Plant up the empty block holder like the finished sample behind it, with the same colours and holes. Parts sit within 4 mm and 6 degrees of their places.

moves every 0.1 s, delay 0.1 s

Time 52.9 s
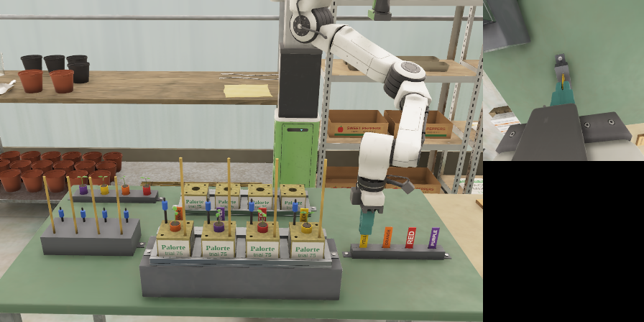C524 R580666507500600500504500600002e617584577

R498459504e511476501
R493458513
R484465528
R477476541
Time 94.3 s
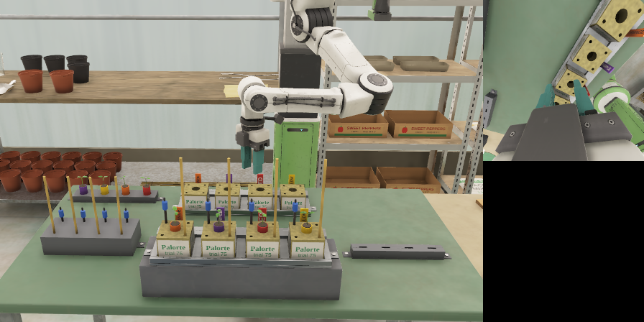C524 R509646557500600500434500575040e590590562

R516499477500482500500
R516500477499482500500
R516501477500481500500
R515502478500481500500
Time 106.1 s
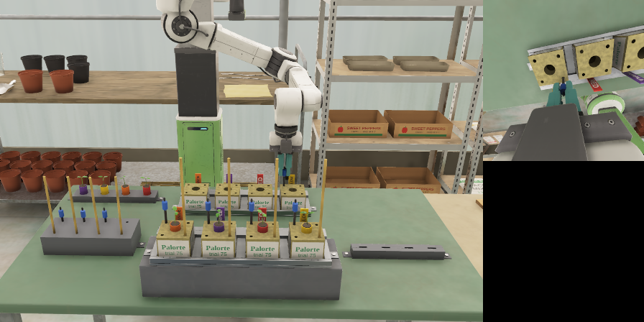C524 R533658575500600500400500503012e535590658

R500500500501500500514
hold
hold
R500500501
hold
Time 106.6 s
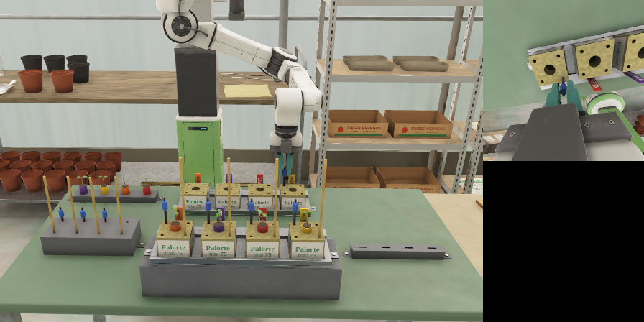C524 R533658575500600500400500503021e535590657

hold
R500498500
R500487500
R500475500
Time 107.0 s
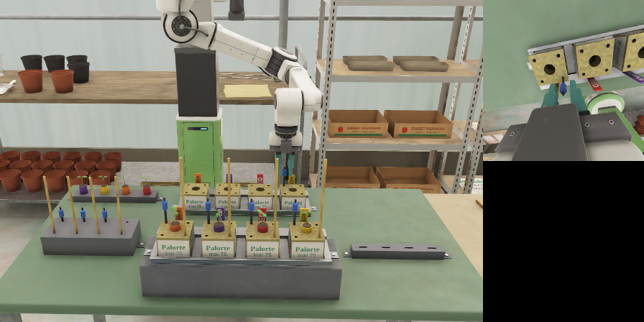C524 R533658575500600500400500503026e535590657

R499467499
R495466498e507481499
R480471492
R465479487
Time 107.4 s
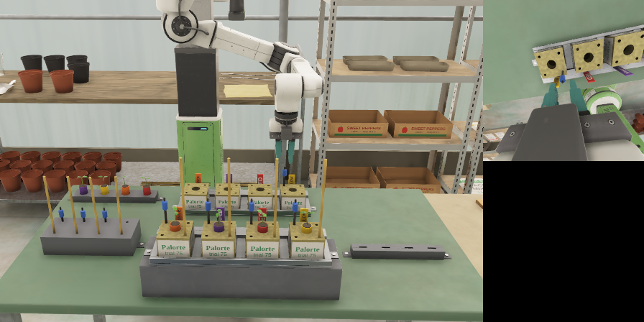C524 R532645575500600500400500503026e537583657

R454488482500500500500
R450492481
R448495481e499504466
R448497480e497504461
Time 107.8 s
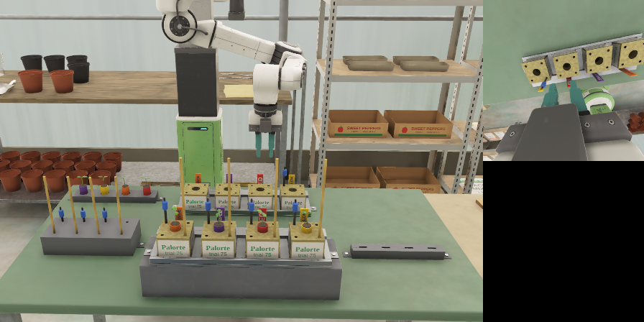C524 R515639568500600500400500503026e538583647

R449498480e495506460
R449499480e492508458
R448500481e489508456
R448501481e486508455
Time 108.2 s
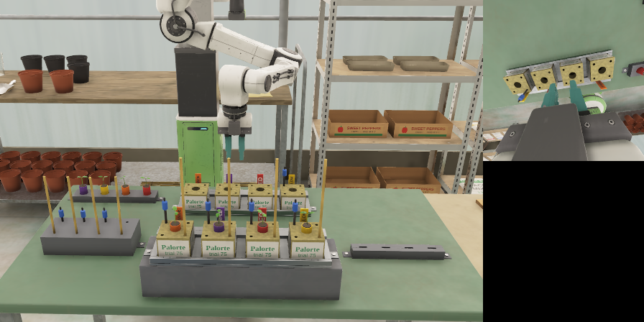C524 R493638560500600500400500503026e535585630

R449502480e482508454
R449503480e479507454
R449504481e476507455
R449504481e473507456
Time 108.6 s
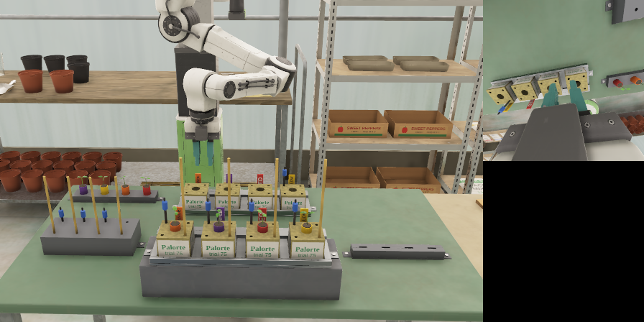C524 R471639552500600501400500503026e528589610

R449504480e470507457
R448505480e467506458
R448507481e465505461
R449508481e463504464
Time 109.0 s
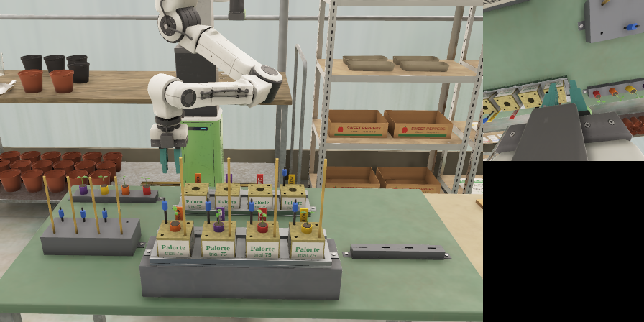C524 R449641543500600501400500503026e515591591

R450509481e461504467
R450510481e458504469
R450513481e458504473
R452516482e457504476
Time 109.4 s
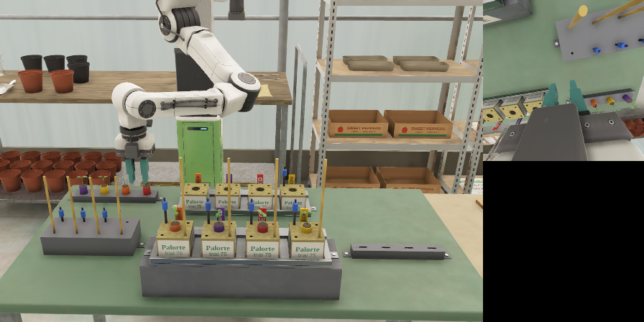C524 R427645535500600501400500503026e498593577

R456522483e459506482
R463528485e464508488
R478532491
R492532497
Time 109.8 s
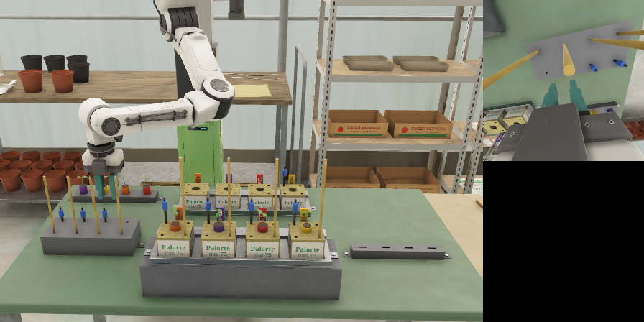C524 R408654528500600501400500503026e480595569

R500526500
R501518500
R501509500
hold
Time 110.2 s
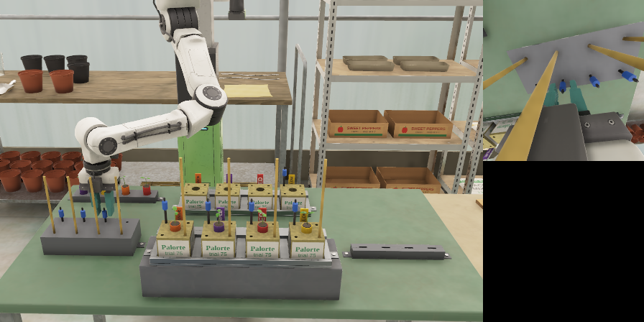C524 R406665528500600501400500503026e476600570

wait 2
R500499500500500500482
hold
R501499500
R501500500
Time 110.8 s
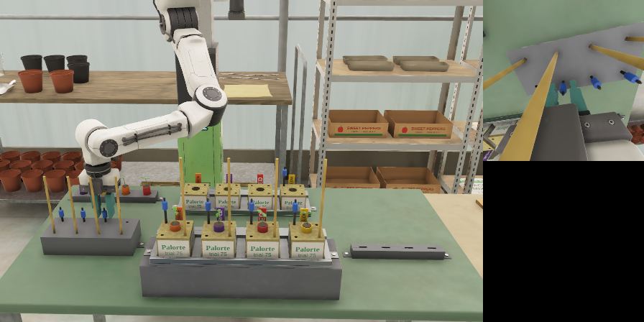C524 R406666528500600500400500503026e476601570

hold
hold
hold
hold
R500493500
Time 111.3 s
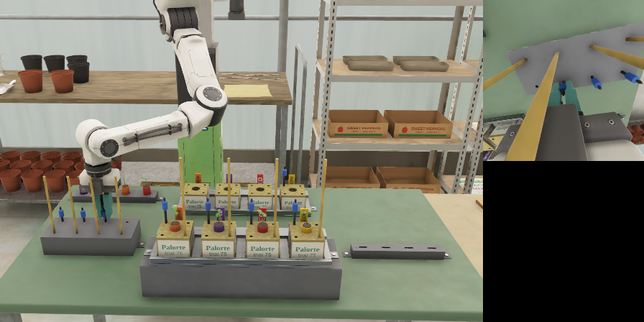C524 R406666528500600500400500503012e477601570

R500480500
R500465500e505483492
R500454500e506478490
R507453503e511479493
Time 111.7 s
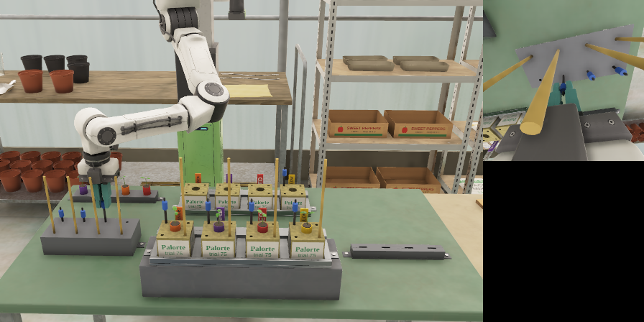C524 R406656528500600500400500503012e478597569

R518460509e521485501
R531469516e531491510
R541478520e539496518
R547485523e543498524
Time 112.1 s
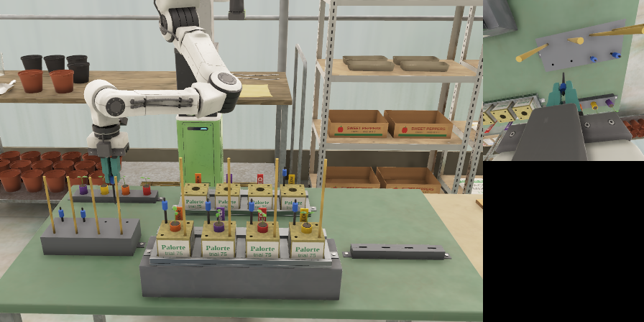C524 R416640532500600500400500503012e486590569

R550490524e546491527
R551492524e547484529
R551494524e545488534
R551496525e541496540
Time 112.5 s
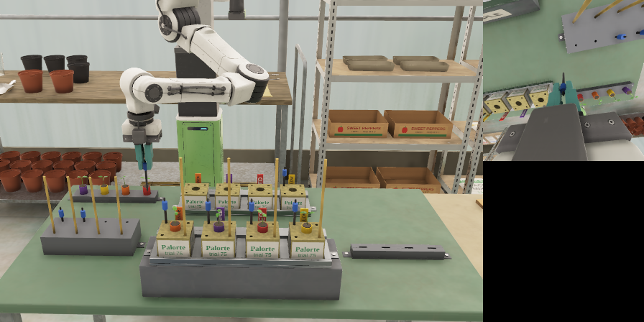C524 R437636542500600500400500503012e506587580

R551497525e538498544
R551498525e535496546
R551499524
R551500524
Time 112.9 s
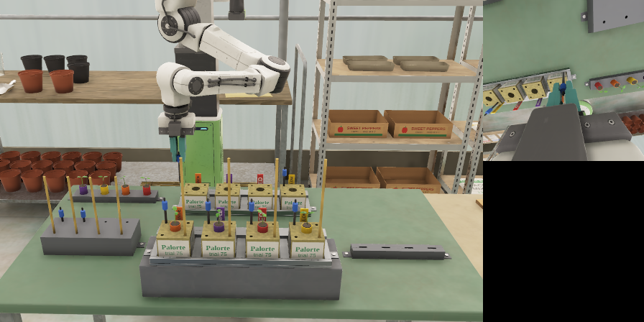C524 R459635552500600500400500503012e523585599

R551501524
R550503524
R550505524e517494554
R551507524e513492553
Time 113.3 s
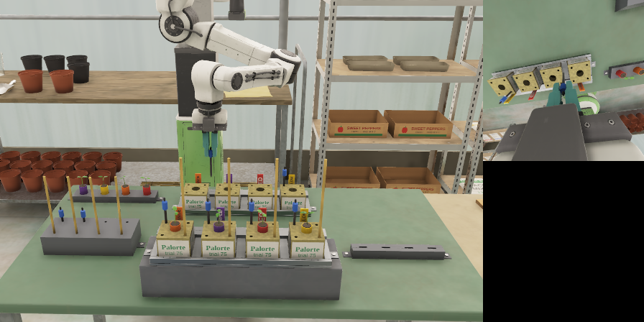C524 R480636562500600500400500503012e534584621

R551508524e509494553
R547511522e505497548
R541515520
R531518515
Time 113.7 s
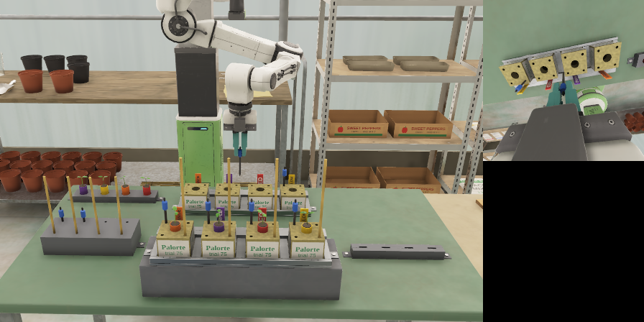C524 R501640572500600500400500503012e538582644

R519520509
R508516504
R502509501
R500503500
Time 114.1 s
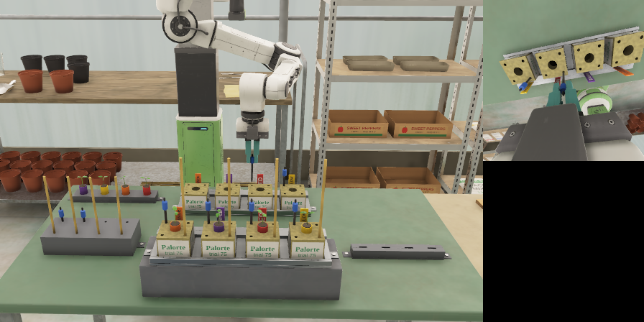C524 R508647575500600500400500503012e537584652

hold
hold
R500500500
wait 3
R499500501
R499502501
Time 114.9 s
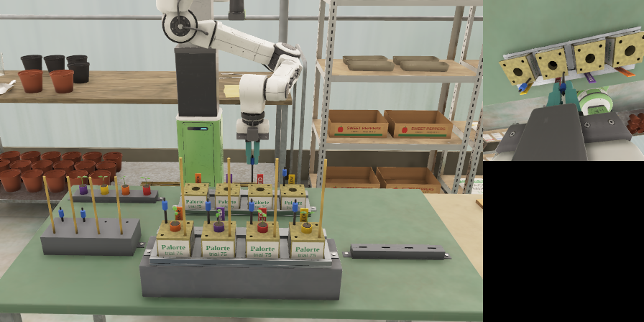C524 R509648575500600500400500503012e537585652

R499504502
R500504503
R500503502
R500504501
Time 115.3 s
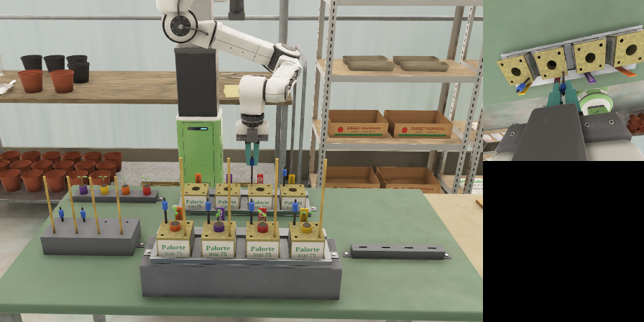C524 R508649576500600500400500503012e537586653

R500506500
R500506500
R500505500
R500505500
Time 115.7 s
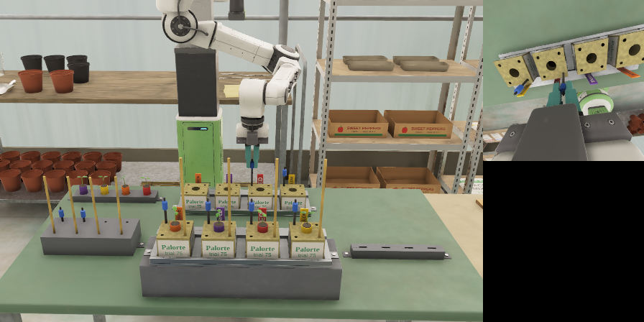C524 R508652576500600500400500503012e536587653

R499506500
R499506500
R500505500
R500505500
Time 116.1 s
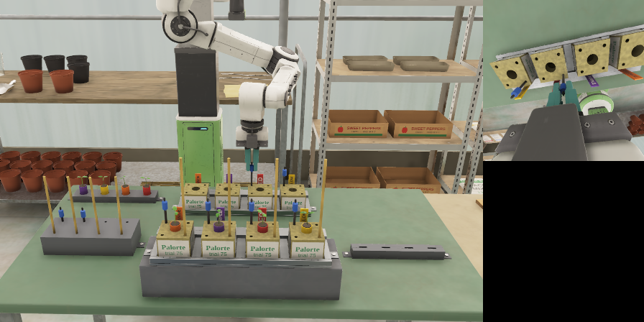C524 R508654576500600500400500503012e536588654

R500506500
R500506500
R500505500
R500504500
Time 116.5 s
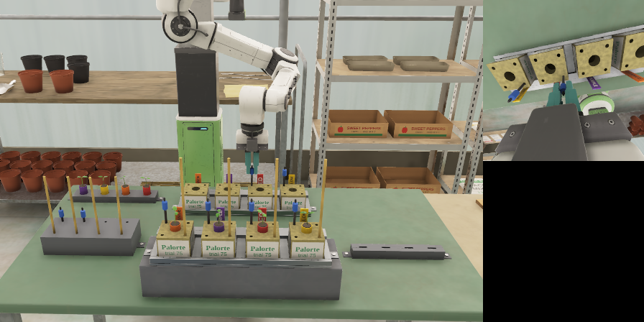C524 R508657576500600500400500503012e535589654

R500503500
hold
hold
R500501500500500500514
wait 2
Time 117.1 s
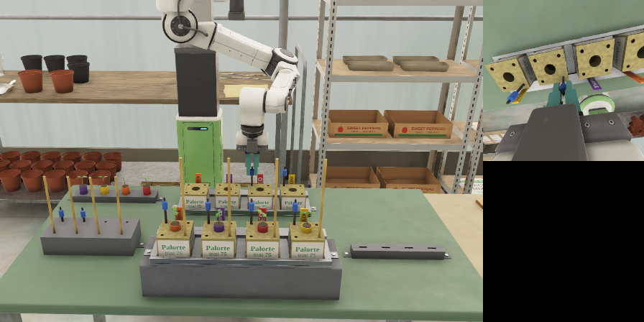C524 R508658576500600500400500503012e535590654

hold
hold
hold
R500492500
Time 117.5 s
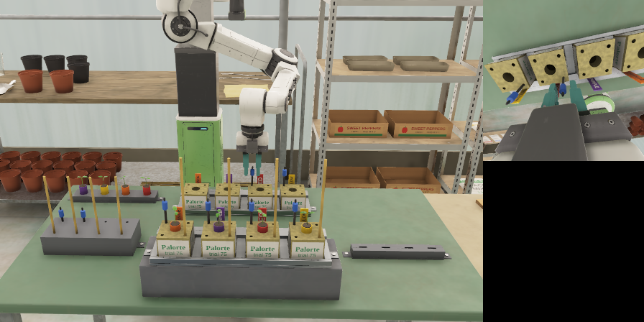C524 R508658576500600500400500503026e535590654

R500480500
R499469500e507482498
R497465500
R487468495
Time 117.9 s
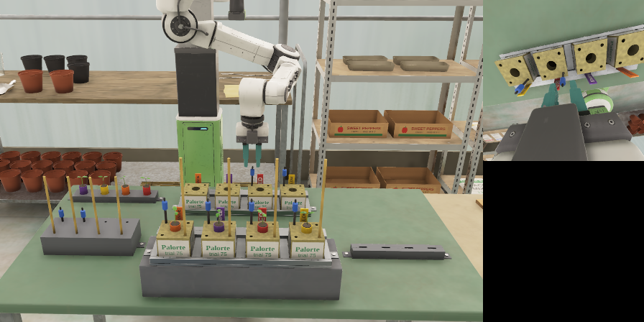C524 R508649576500600500400500503026e536586653

R471476488
R458484482
R451490479
R449494479e493505449
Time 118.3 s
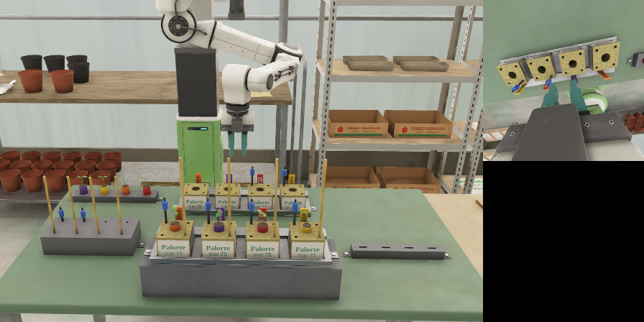C524 R495639570500600500400500503026e538583643

R448496479e490505447
R448498479e485508447
R448500479e481509447
R449500478e477507448
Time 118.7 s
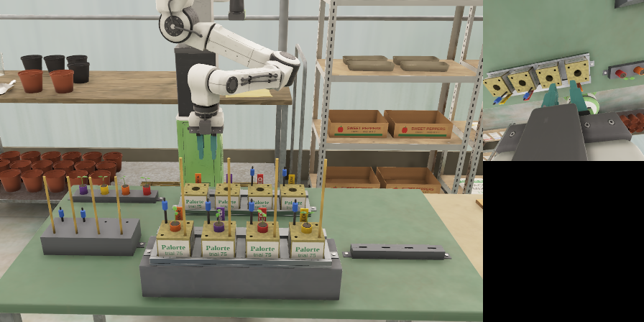C524 R473638562500600501400500503026e533586621

R449501478e473507449
R449502479e469507451
R448504479e467507454
R448504479e464505456
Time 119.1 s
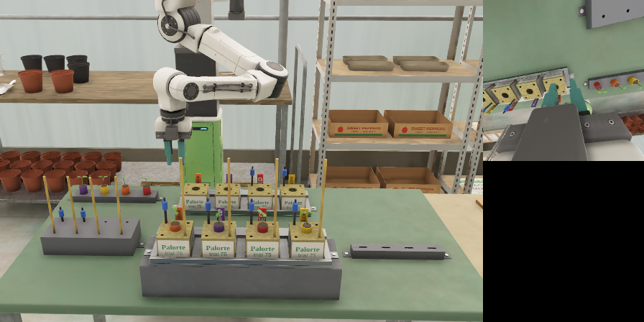C524 R451639552500600501400500503026e521589599

R449505478e462504459
R449506478e460503463
R449507479e458503466
R449508479e456502469
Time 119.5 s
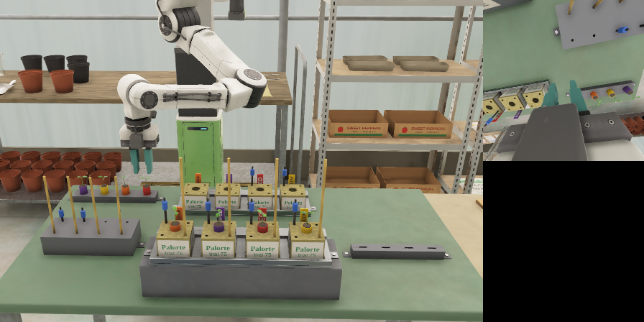C524 R428641543500600501400500503026e505591581

R450510479e455502472
R450512479e454502476
R451514479e453503480
R454519481e455503484
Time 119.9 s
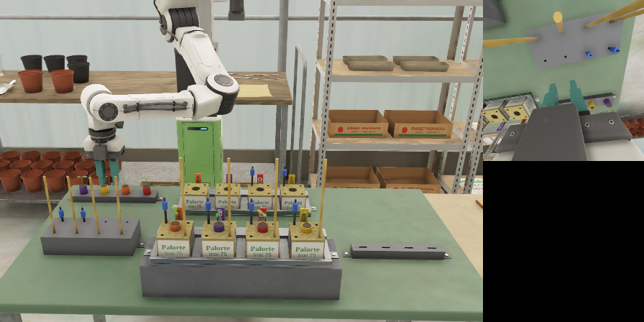C524 R407646535500600501400500503026e485591569

R458526482e457505489
R469531486e467509496
R485534493e482512502
R497531498
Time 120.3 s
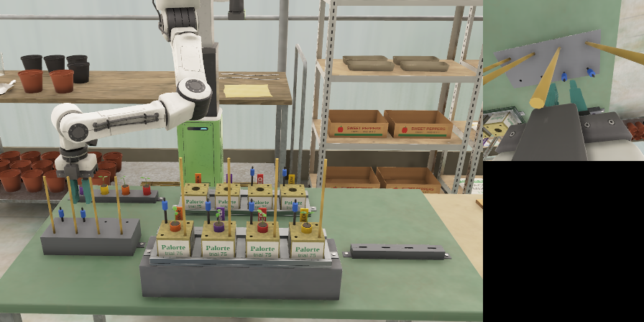C524 R391657528500600501400500503026e466594564

R502523499
R501513500
R501505500
hold
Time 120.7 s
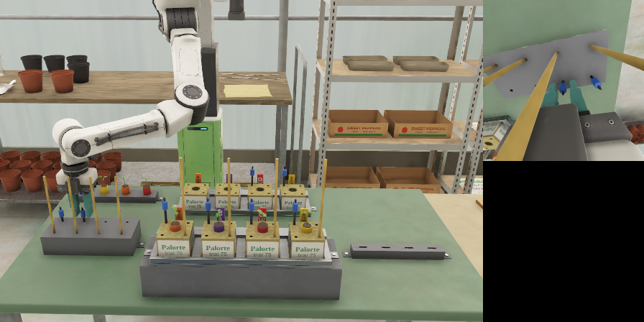C524 R391666528500600501400500503026e464598565

hold
R500500500500500500482
hold
hold
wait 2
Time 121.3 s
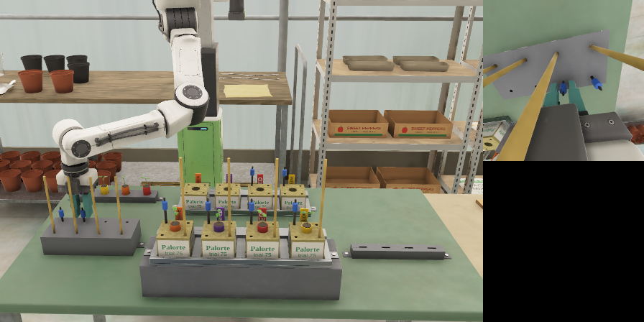C524 R391666528500600500400500503017e464598566

hold
R500497500
R500486500
R501473500
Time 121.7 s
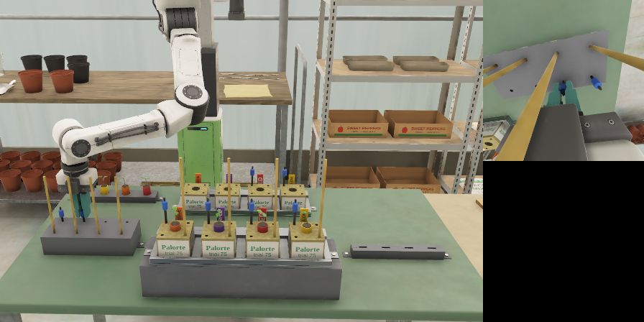C524 R391665528500600501400500503012e464598565

R501460501
R503453502e509478492
R516457509e521481496
R530465516e534489504
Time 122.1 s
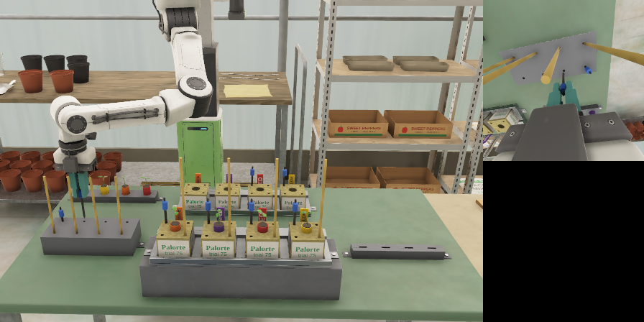C524 R392648529500600500400500503012e467592563

R541476522e544497513
R547483525e547499518
R550488526
R550491527e548500526
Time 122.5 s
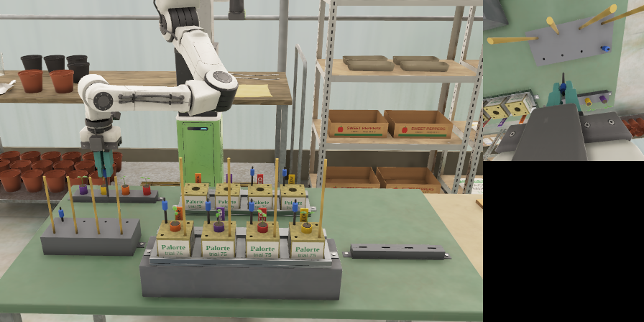C524 R410638538500600500400500503012e484589567

R550493527e550488527
R551495527e549486530
R551497527e547494537
R550499527e544498542
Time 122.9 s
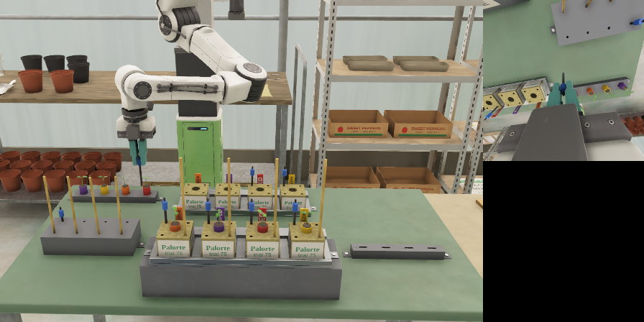C524 R431636549500600500400500503012e505586579

R550500527e541498546
R551501527e538497550
R550502527e536497554
R550504527e532496557
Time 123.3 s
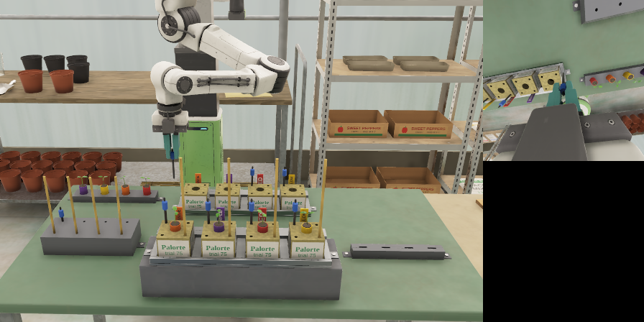C524 R453636560500600500400500503012e523585598

R550507526e527496559
R549509526e522495560
R544512523
R537516520
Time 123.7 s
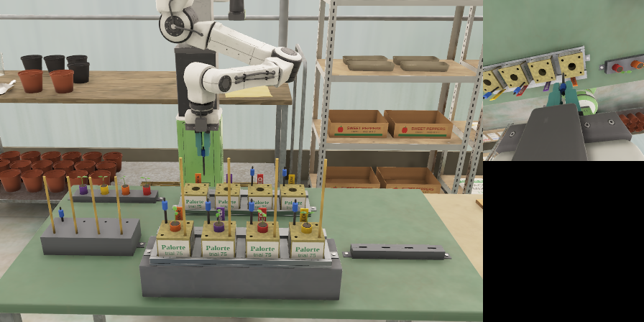C524 R474639571500600500400500503012e535583623

R524519513
R513519507
R505513502
R501506501
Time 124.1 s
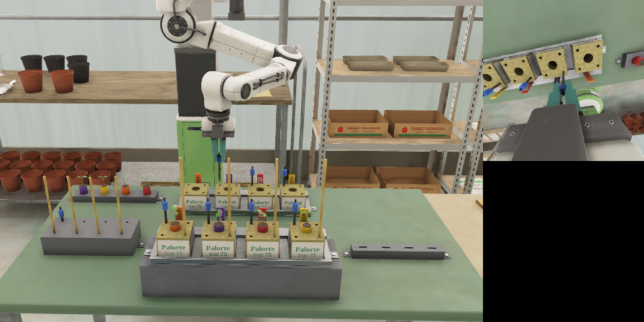C524 R483647576500600501400500503012e537584638

hold
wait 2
R499501500
R499503501
R499503503
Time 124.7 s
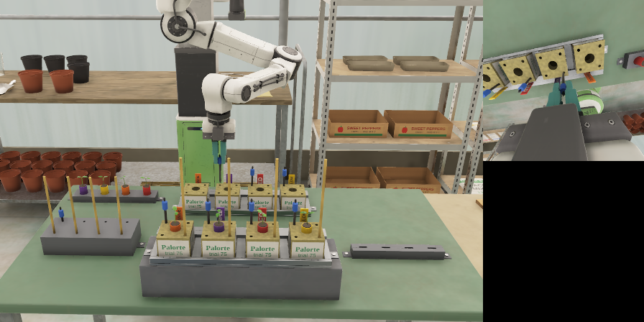C524 R483648576500600500400500503012e537585639

R499503503
R500504502
R500505501
R500505501
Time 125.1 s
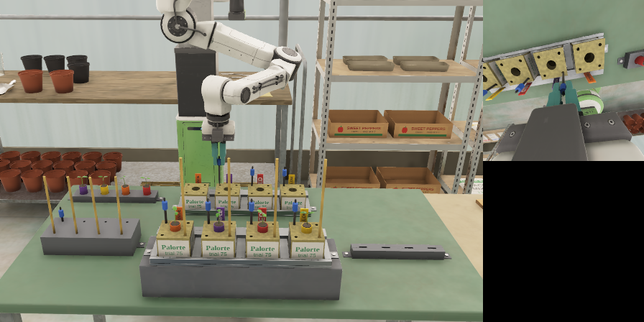C524 R483650577500600500400500503012e536586640

R500505500
R500505500
R500506500
R500506500
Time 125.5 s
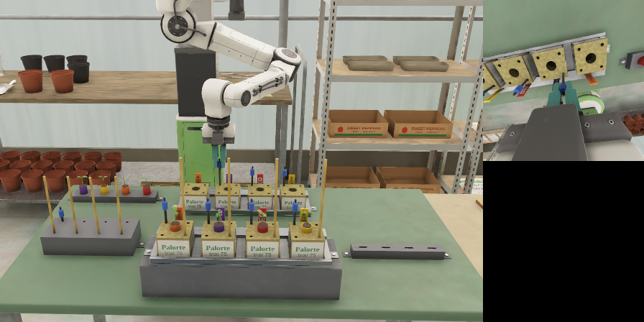C524 R483652577500600500400500503012e536587640

R500505500
R499505500
R499505500
R500506500
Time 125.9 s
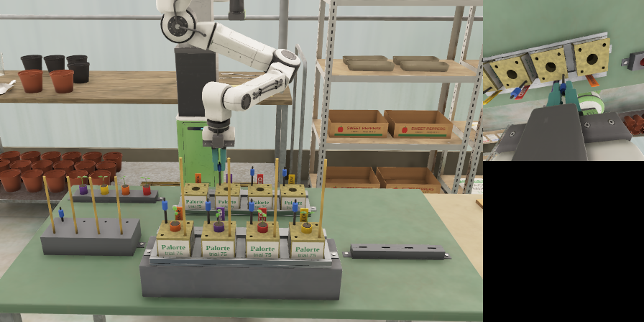C524 R483654577500600500400500503012e536589640

R500506501
R500505501
R500505500
hold
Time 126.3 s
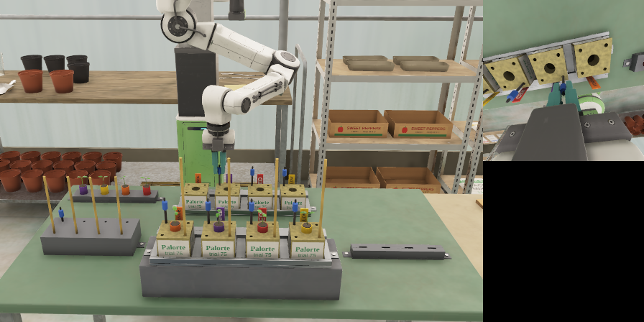C524 R483657577500600500400500503012e535590641

hold
hold
R500500500500500500514
hold
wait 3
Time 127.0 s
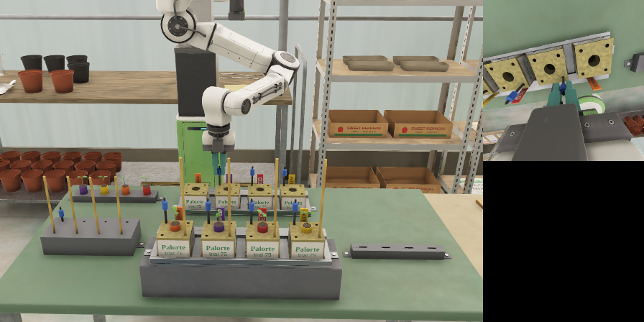C524 R483658577500600501400500503014e535590641

hold
R500493500
R500481500
R500470500e507483497
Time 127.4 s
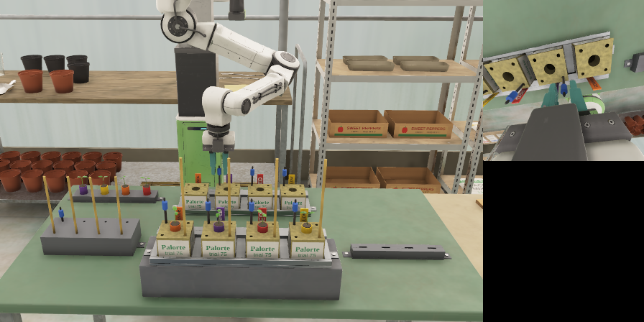C524 R483657577500600501400500503026e535590641

R500462500
R493464497500500500500
R480472492
R467481485
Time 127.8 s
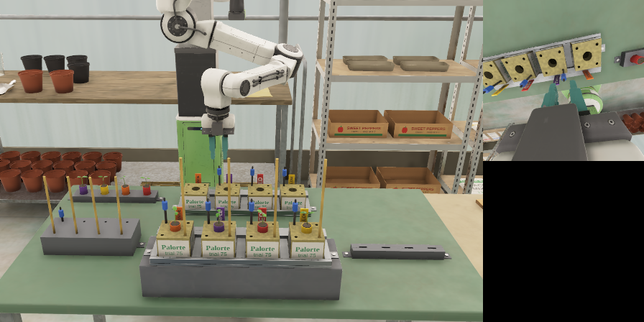C524 R482643576500600500400500503026e537583638

R457488480
R452493478e483506442
R451497478e477506442
R451499478e473506444
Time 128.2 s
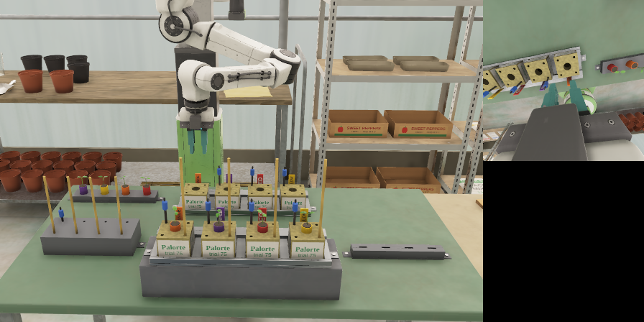C524 R465637569500600500400500503026e532584617

R451500477
R451501477
R451502478
R451503478
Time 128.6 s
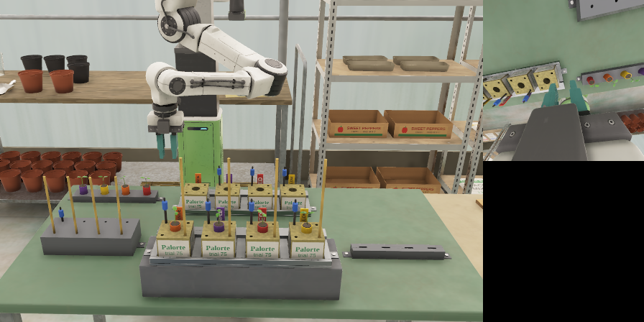C524 R444637559500600501400500503026e519587594

R451503478e460501461
R452505478e459500465
R452506477e456500468
R452507477e456501472
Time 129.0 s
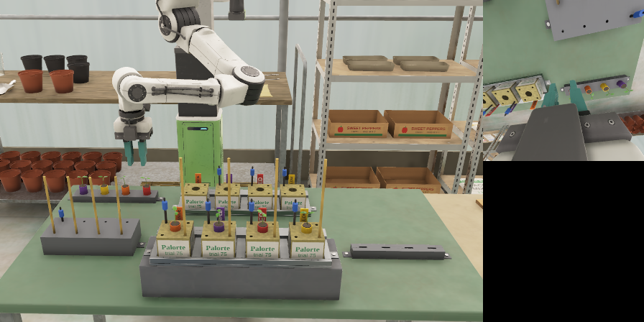C524 R423638550500600501400500503026e501588577

R452508478e455500475
R452510478
R452511478
R453513478
